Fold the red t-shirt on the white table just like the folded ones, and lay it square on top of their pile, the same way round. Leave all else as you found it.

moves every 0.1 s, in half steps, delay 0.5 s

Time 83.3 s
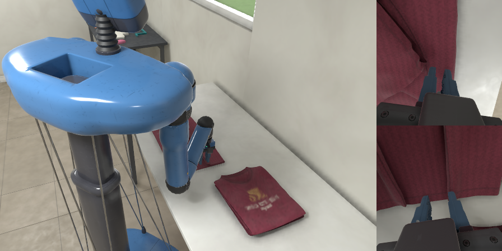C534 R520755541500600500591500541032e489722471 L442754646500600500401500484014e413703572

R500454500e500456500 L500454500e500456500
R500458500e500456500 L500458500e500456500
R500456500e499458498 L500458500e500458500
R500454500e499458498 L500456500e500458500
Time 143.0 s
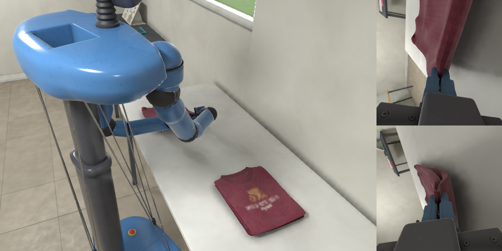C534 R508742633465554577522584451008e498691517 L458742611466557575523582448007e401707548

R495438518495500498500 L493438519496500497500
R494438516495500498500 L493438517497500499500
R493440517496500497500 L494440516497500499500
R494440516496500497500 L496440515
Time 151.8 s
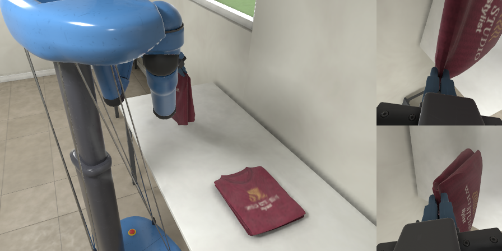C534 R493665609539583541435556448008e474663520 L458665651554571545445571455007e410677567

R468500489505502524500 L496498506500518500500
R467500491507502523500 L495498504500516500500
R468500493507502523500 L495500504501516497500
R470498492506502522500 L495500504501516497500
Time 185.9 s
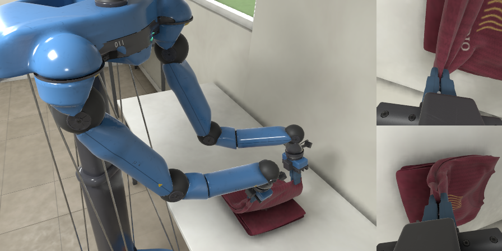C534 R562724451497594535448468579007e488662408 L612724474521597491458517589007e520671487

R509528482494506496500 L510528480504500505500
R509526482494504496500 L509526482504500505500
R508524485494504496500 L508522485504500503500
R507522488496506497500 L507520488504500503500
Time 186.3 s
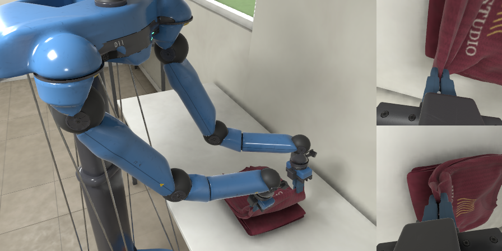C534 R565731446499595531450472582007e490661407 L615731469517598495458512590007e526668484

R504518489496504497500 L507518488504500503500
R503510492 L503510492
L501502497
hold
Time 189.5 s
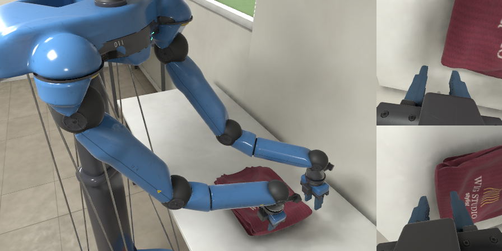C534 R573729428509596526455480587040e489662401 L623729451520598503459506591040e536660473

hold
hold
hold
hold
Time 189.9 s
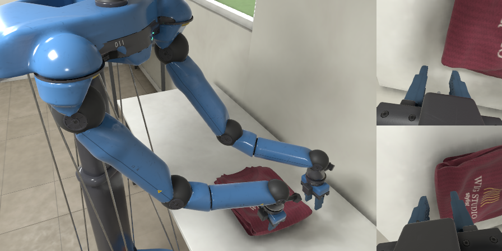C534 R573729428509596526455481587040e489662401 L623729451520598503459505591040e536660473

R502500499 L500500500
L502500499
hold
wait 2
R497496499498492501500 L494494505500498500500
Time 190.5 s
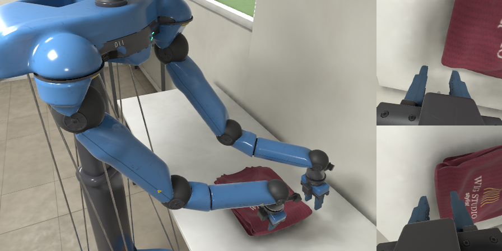C534 R573729428509596526455481587040e489662401 L623729450520598503459505591040e536660473

R492494497496486500503 L487490511500494500500
R488492494495484498500 L484490512498492501500
R488492494495482498500 L484490512499492503503
R490490494493480499500 L484488512501492502500
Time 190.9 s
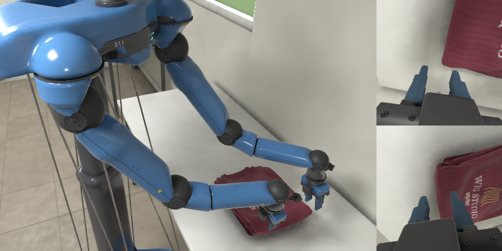C534 R574729428509596526455481587040e490661401 L623729450520598503459505591040e537660473

R488492494494478501500 L483488515500492500504
R487492495494478501500 L481488516498492501500
R487492495493478499503 L481488516499490503500
R486492494493478499500 L480486518499490503500
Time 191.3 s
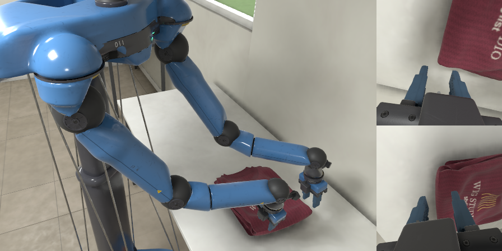C534 R572728427507597524447483583043e489662401 L621727452519598503455506589040e534662474

R486490494493478499500 L480486518498490501503
R484490494493476499500 L478488519500490500500
R485490496491474500503 L478486519501490502500
R485492496491474500500 L476486520499490503500
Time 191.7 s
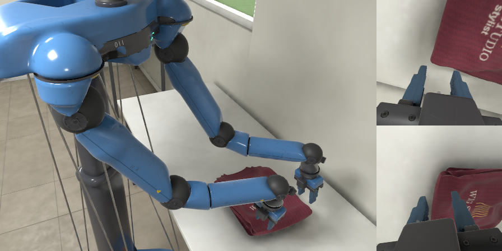C534 R569726426504598520434487574046e489662401 L617725455518598504449506586044e530665476

R483492497493474499500 L476486523499490503504
R482492495493474499500 L475488526499490503500
R482492495490472498504 L476486525499488503500
R483492497490472498500 L474486524499488503500
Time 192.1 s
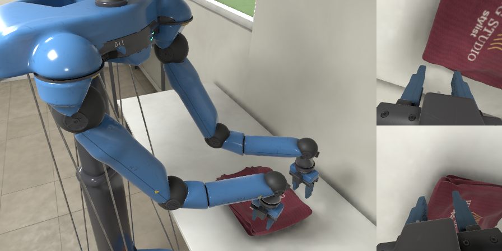C534 R566724424502599515421492561049e487663402 L613722460517598505443506582047e526667478

R480492496491472500500 L473486526498488501504
R480492496491472500500 L474488528498488501500
R480492496490470498504 L474488528499488503500
R481494498493468499500 L472488529498486501500
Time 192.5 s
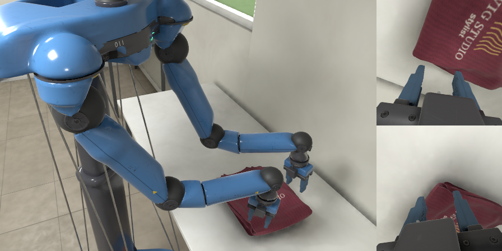C534 R563722424500600509411496544053e485665402 L607719465515599505436506577051e522670481

R479494499495468498503 L472488529496484500504
R479494501495466498500 L471488532494482501500
R477494502495466498500 L473486535494482501503
R475494503496466500500 L473488540493482499500
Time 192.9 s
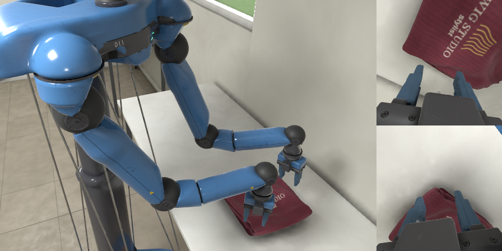C534 R559721423500600502403499524057e481666403 L602716471514599505429506571055e517672483

R475492503496464500505 L475488541493482499500
R473494504495464498500 L473490542493482499500
R473494504495466498503 L474490543494482501505
R471496505496464500500 L475488545494482501500
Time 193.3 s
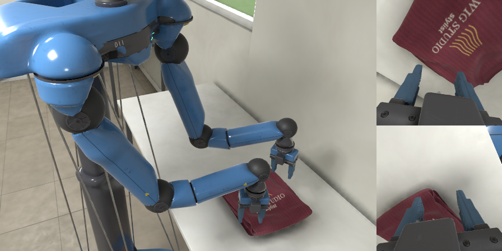C534 R554719423502600497400502498060e477669404 L596713477513599503421508561062e512674486

R474496506496464500500 L477488544493482499503
R475496508495466498500 L475490545493482499500
R475496508496466497505 L476490547493482499500
R473496509497464499500 L478492546493482499500
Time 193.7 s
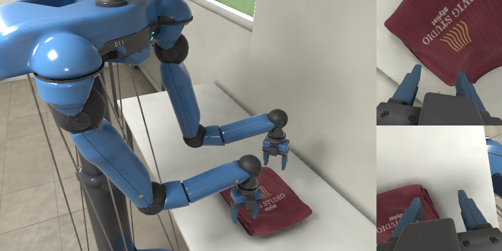C534 R548718424504600494404502472068e471671403 L590711487514599499414512549067e506676489

R476496509495464498500 L479492544494482501505
R478498510495466498500 L479492544494482501500
R480500510495466498505 L478494542493482499500
R483500510496466497500 L480494541492482497500
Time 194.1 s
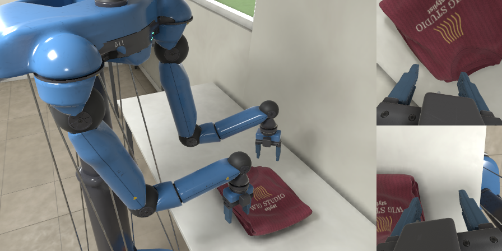C534 R543717425507599492415502447073e466673403 L585708497514599495408515536070e502677492

R483500510499468494500 L481494538490484498505
R483500510499468494500 L482492537490486498500
R483500510499468494504 L482492537489484496500
R486498511499468494500 L482494537489484496500
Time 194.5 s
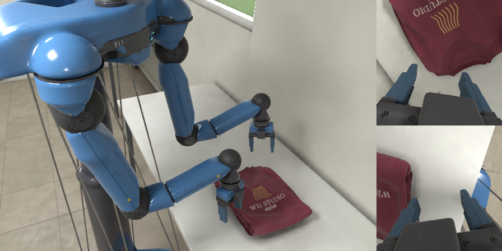C534 R538716427510599491433501426078e460675402 L580707506516598492404517522075e499677493

R484500512499470494500 L484496536490486498504
R486500511499470494500 L486496536490486498500
R486500511499470494504 L486494536490484498500
R486500511499470494500 L485494534492486497500
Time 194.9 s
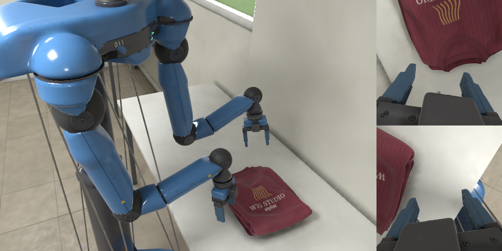C534 R534716429517598493453502412082e454677401 L576705515519597487402520508080e496678495

R486500511499472494500 L487496533492486497504
R486500511499474494500 L487496533492486497500
R486502511499474494504 L489496532492488497500
R488502512500474496500 L489496532492488497500
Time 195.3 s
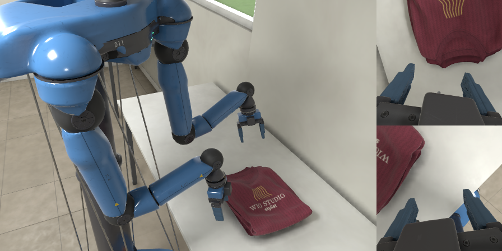C534 R531716432523597497476503403086e449678399 L572704523523595481403523495084e495678496

R489500510498474496500 L491496531492488497503
R490500511499476494500 L492496529492488497500
R490502511500476496503 L491496527492488497500
R489502510500478496500 L491498527493488499500
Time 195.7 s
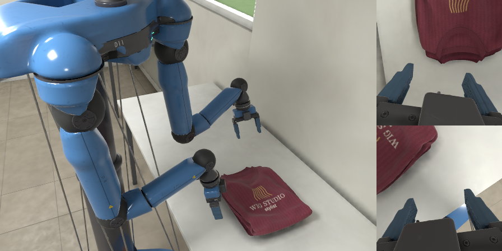C534 R527716435527596502497503400090e444678397 L569703530527594478404524483088e494678498

R491500509500480496500 L490498525493490499503
R491502509498480496500 L492498524495490498500
R492502511498482496500 L494498520495492498500
R495500507499490498500 L497498512
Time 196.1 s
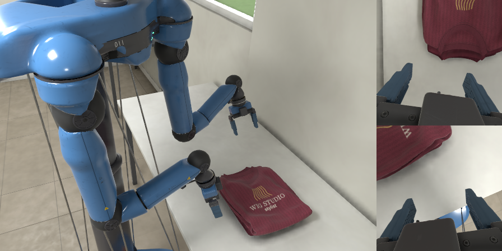C534 R525717437530595507516502401093e440678395 L567702537532591474407525473091e495677500

R498500501
L500500500500498500500
hold
L500500500500500500500
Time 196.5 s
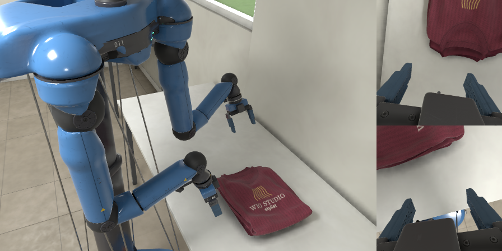C534 R523717439532594511532500405093e437679393 L565702542535589472410524465094e495677502

hold
L498498501
hold
hold
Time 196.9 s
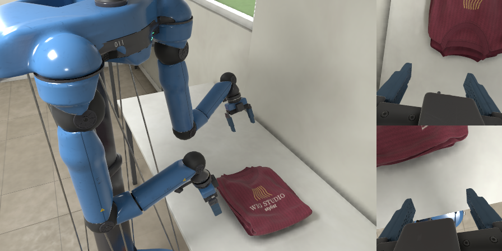C534 R523717440532594511534500406093e437679393 L565702543536589472410524463094e495677503

hold
hold
hold
L500500500
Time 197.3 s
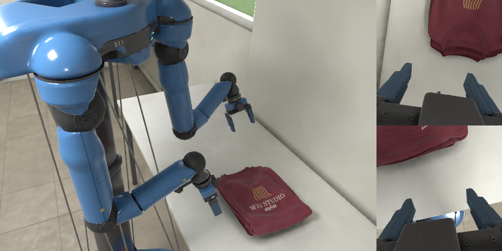C534 R523717440532594511534500406093e437679393 L565702544536589472410524463094e495677503

hold
hold
hold
hold
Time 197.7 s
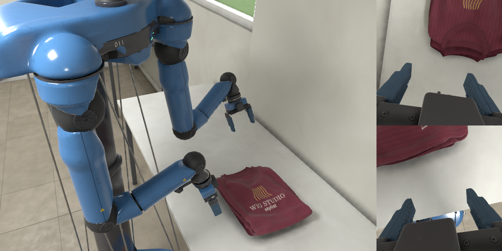C534 R523717440532594511534500406093e437679393 L565702544536589472410524463094e495677503

done
